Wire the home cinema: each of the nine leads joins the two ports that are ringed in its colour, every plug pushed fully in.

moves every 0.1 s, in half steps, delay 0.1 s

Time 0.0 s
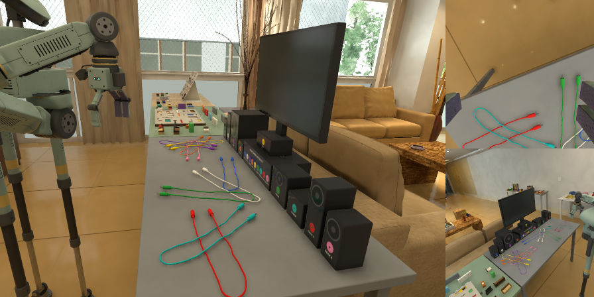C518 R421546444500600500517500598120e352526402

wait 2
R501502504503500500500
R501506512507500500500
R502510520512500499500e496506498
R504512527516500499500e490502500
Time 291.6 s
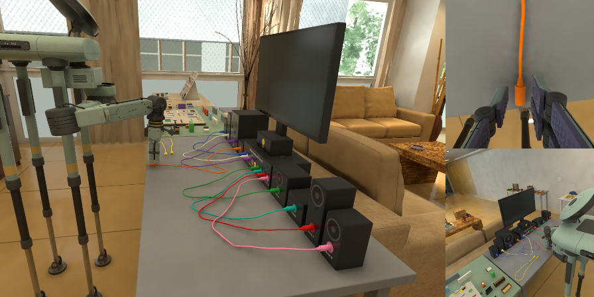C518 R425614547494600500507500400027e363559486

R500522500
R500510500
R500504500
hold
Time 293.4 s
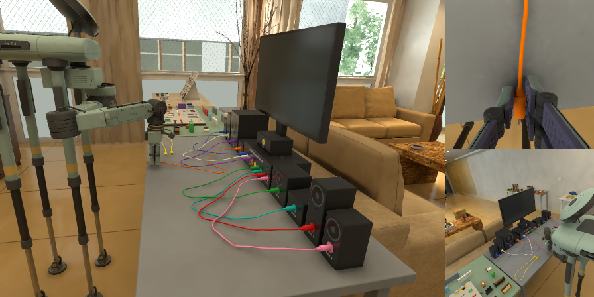C518 R425613547494600499505500400013e363556486

R545446495500542500500e533462506
R557472494500556500500e540468509
R564490494500562500500e539476507
R564496494500564500500
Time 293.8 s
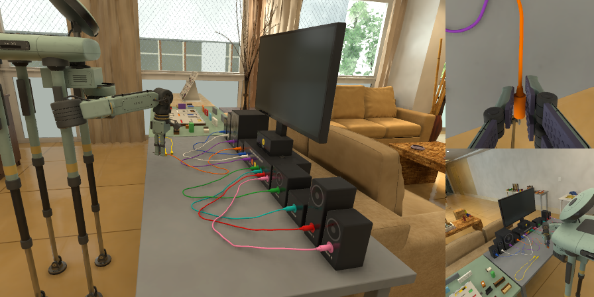C518 R434603546494600501477500403013e369550487

R566498493499564498500
R563500492499562498500e536488509
R565500491499564498500e534482510
R564500494499562498500e534486510
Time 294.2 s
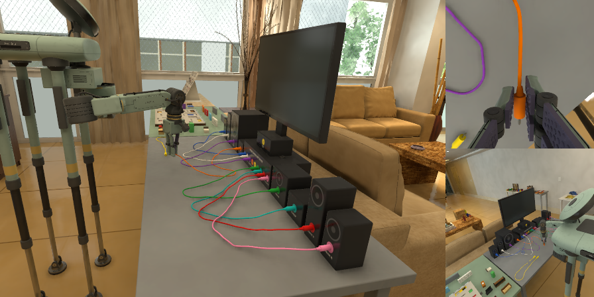C518 R448602544495600504435499424013e378547489

R564500494499564498500e539488514
R564500494499564498500e536490514
R563498492499562498500e538490515
R563498492499562498500e535490515
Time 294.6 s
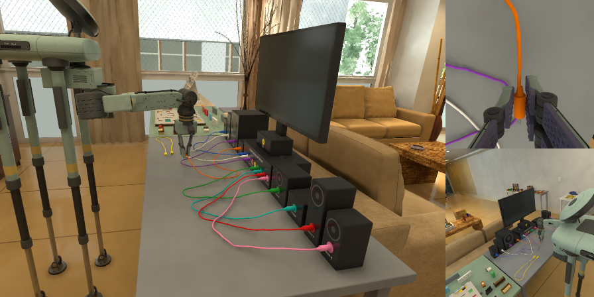C518 R464602543497600505405499468013e389544493

R566500493500564497500e537490518
R566500493499564498500e538490520
R563500492499562498500e539490521
R563498492499562498500e540490523
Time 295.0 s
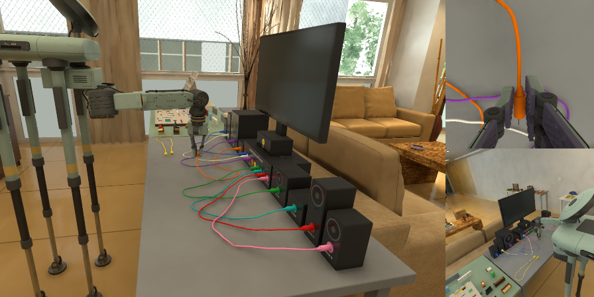C518 R478602541500600506401499516013e398542497

R563500492499562498500e542494525
R566500493499564498500e541494527
R564500494499562498500e542496529
R561498494500562500500e541496530
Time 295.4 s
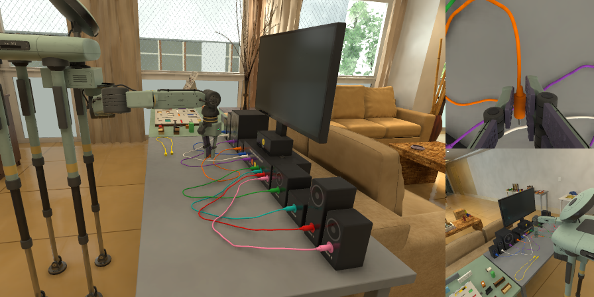C518 R492602539503600504419500559013e408541503

R563498492500564500500e543498533
R566502493499564498500e545502537
R568506496499558498500e546504541
R569512498499552498500e552510547
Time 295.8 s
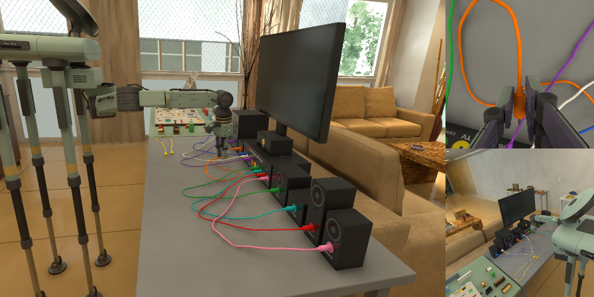C518 R504602538504600503450499587013e415541509

R563522502499536498500e545518544
R553530507499516498500e540526540
R543526509499506498500e535522536
R535516508e527514532
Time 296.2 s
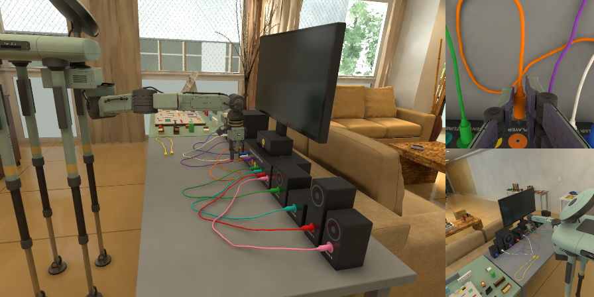C518 R519607538505600502476500597013e428546521

R519506503
hold
R500500500
hold
